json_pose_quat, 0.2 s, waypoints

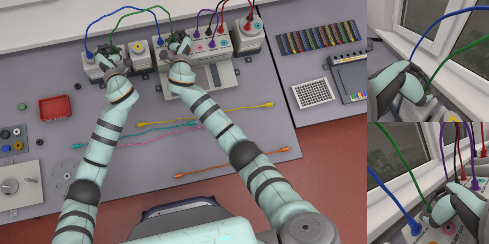R 730 -97 838, 79 43 -44, 47 -88 -2, 0, tips 16 32 89, 16 47 90, 6 38 53. L 704 86 887, 79 -44 -44, -47 -88 3, 0, tips 15 -32 90, 16 -47 92, 5 -37 53. Base. Camera 188 -15 1801, 25 -6 -97, -22 -98 0
{"right": {"position": [0.730, -0.097, 0.838], "rotation": [0.137, -0.823, -0.199, -0.513], "gripper": 0.000, "thumb": [0.016, 0.032, 0.089], "index": [0.016, 0.047, 0.090], "middle": [0.006, 0.038, 0.053]}, "left": {"position": [0.704, 0.086, 0.887], "rotation": [0.141, 0.824, -0.199, 0.512], "gripper": 0.000, "thumb": [0.015, -0.032, 0.090], "index": [0.016, -0.047, 0.092], "middle": [0.005, -0.037, 0.053]}, "base": [0.000, 0.000, 0.000]}

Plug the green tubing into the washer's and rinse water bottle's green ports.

{"right": {"position": [0.729, -0.097, 0.828], "rotation": [0.140, -0.827, -0.196, -0.509], "thumb": [0.016, 0.040, 0.086], "index": [0.017, 0.038, 0.087]}, "left": {"position": [0.706, 0.086, 0.886], "rotation": [0.142, 0.824, -0.198, 0.511], "thumb": [0.016, -0.041, 0.085], "index": [0.018, -0.037, 0.087], "middle": [0.005, -0.038, 0.053]}}
